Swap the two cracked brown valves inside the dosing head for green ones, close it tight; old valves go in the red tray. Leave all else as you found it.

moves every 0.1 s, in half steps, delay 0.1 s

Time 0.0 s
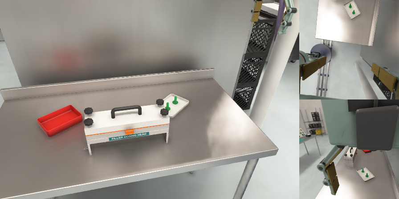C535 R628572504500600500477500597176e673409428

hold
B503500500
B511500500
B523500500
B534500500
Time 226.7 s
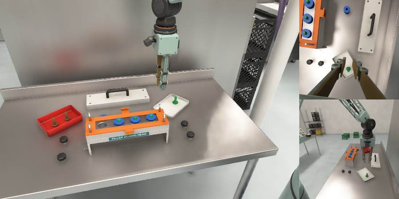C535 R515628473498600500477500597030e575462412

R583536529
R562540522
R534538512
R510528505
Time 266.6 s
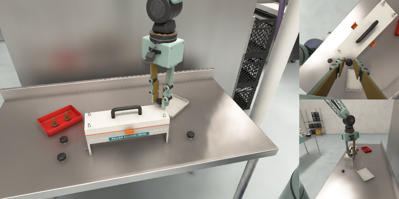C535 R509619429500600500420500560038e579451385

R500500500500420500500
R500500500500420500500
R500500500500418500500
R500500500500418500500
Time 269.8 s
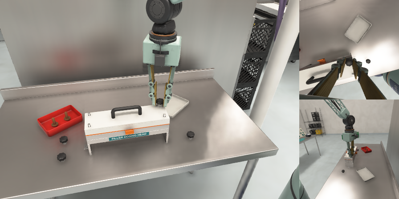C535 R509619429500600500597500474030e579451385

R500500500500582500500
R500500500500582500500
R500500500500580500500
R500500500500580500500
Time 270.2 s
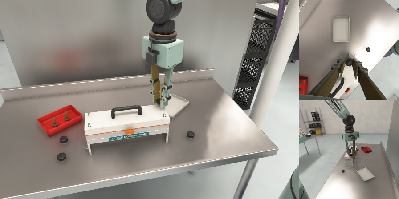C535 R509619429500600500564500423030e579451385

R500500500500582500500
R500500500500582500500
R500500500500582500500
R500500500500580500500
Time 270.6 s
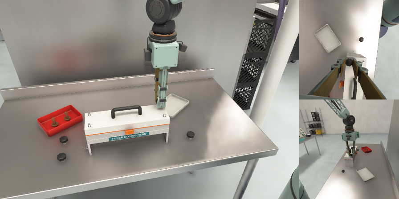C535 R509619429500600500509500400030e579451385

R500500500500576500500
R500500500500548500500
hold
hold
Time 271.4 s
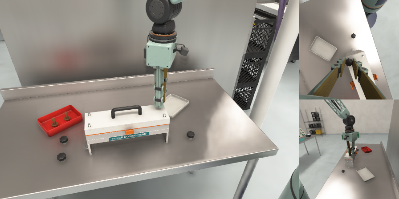C535 R509620429500600500482500402030e579451385

R500500500500418500500
R500500500500418500500
R500500500500420500500
R500500500500420500500
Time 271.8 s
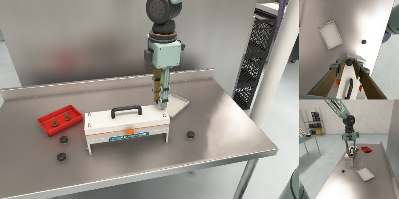C535 R509619429500600500541500409038e579451385

R500500500500420500500
R500500500500420500500
R500500500500420500500
R500500500500420500500
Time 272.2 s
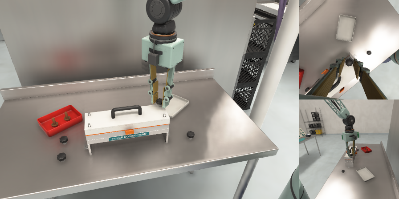C535 R509619429500600500585500448038e579451385

R500500500500420500500
R500500500500420500500
R500500500500420500500
R500500500500418500500
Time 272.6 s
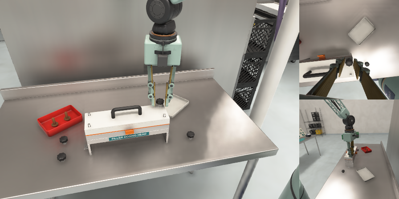C535 R509620429500600500600500505038e579451385

R500500500500418500500
R500500500500420500500
R500500500500420500500
R500500500500420500500
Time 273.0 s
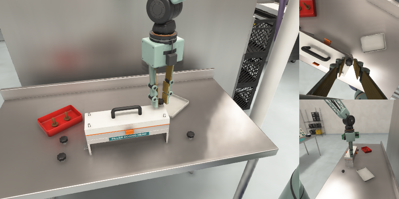C535 R509619429500600500579500561038e579451385

R500500500500420500500
R500500500500420500500
R500500500500420500500
R500500500502420499500
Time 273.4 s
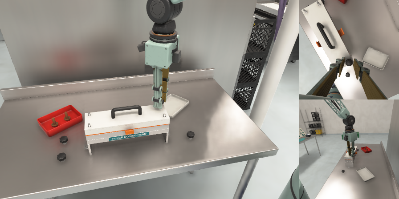C535 R509619429500600500531500595038e579451385

R500500500502420499500
R500500500500420500500
R500500500500420500500
R500500500500420500500
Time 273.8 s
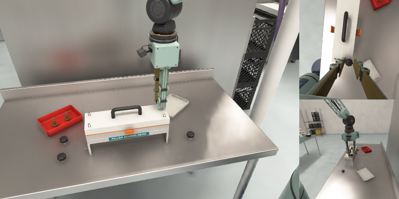C535 R509620429500600500472500596038e579451385

R500500500500420500500
R501500502500420500500
R500500500500420500500
R500500500500420500500
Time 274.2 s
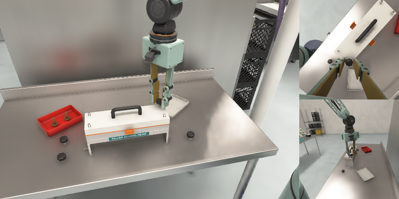C535 R509619429500600500423500564038e579451385

R500500500500418500500
R500500500500420500500
R500500500500420500500
R500500500500420500500
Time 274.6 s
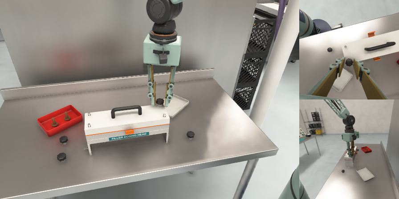C535 R509619429500600500400500509038e579451385

R500500500500430500462
R500500500500486500500
R500500500500546500500
R500500500500578500500
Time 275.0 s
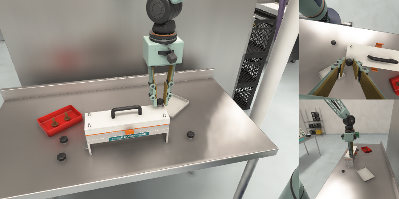C535 R509620429500600500402500481030e579451385

R500500500500582500500
R500500500500582500500
R500500500500580500500
R500500500500580500500
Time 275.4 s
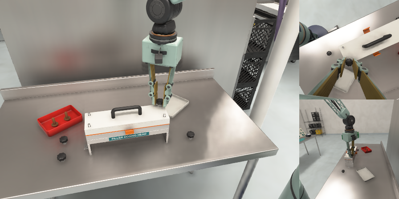C535 R509620429500600500408500540030e579451385

R500500500500582500500
R500500500500580500500
R500500500500580500500
R500500500500580500500
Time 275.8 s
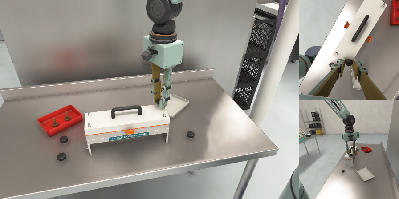C535 R509620429500600500447500585030e579451385

R500500500500580500500
R500500500500580500500
R500500500500582500500
R500500500500580500500
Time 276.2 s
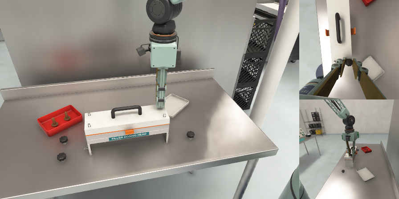C535 R509620429500600500505500600030e579451385

R500500500500580500500
R500500500500580500500
R500500500500580500500
R500500500500580500500
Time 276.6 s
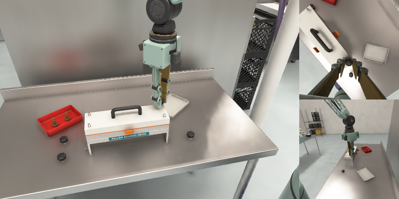C535 R509620429500600500560500580030e579451385

R500500500500582500500
R500500500500582500500
R500500500500580500500
R500500500500580500500
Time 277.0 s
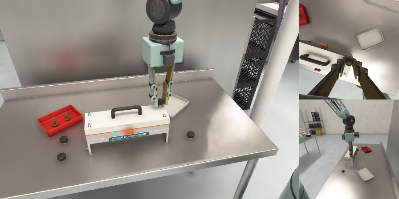C535 R509620429500600500595500532030e579451385

R500500500500582500500
R500500500500580500500
R500500500500580500500
R500500500500580500500
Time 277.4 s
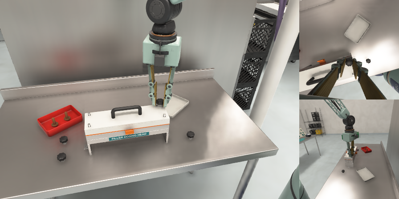C535 R509620429500600500596500473030e579451385

R500500500500580500500
R500500500500580500500
R500500500500580500500
R500500500500582500500
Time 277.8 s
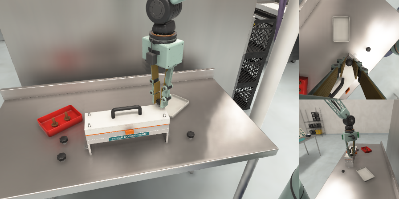C535 R509620429500600500564500423030e579451385

R500500500500582500500
R500500500500580500500
R500500500500580500500
R500500500500580500500
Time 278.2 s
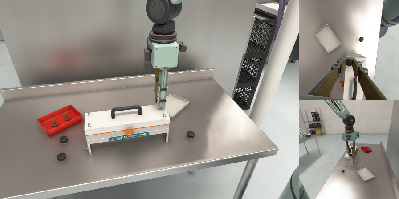C535 R509620429500600500509500400030e579451385

R500500500500574500500
R500500500500548500500
hold
hold
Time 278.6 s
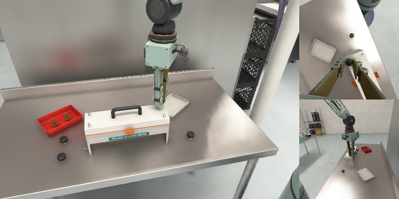C535 R509620429500600500466500406030e579451385

hold
R500500500500466500510
R500500500500434500508
R500500500500420500500
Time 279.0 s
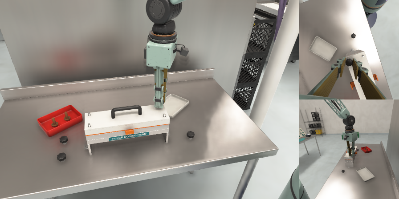C535 R509620429500600500482500402035e579451385

R500500500500420500500
R500500500500420500500
R500500500500420500500
R500500500500418500500
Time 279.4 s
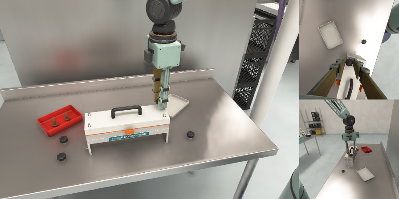C535 R509620429500600500540500408038e579451385

R500500500500420500500
R500500500500420500500
R500500500500420500500
R500500500500420500500
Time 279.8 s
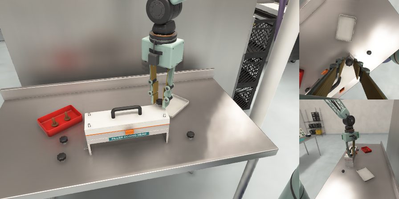C535 R509620429500600500585500448038e579451385

R500500500500420500500
R500500500500420500500
R500500500500420500500
R500500500500420500500
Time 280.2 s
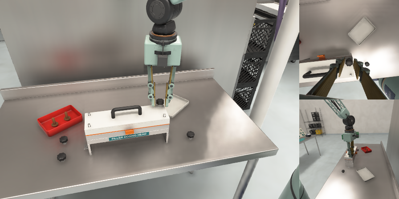C535 R509620429500600500600500505038e579451385

R500500500500420500500
R500500500500420500500
R500500500500420500500
R500500500500420500500
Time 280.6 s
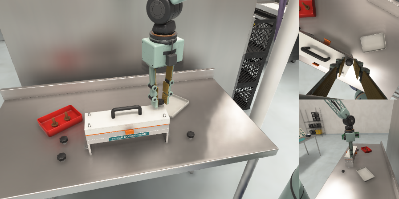C535 R509620429500600500580500560038e579451385

R500500500500420500500
R500500500500420500500
R500500500500420500500
R500500500500420500500
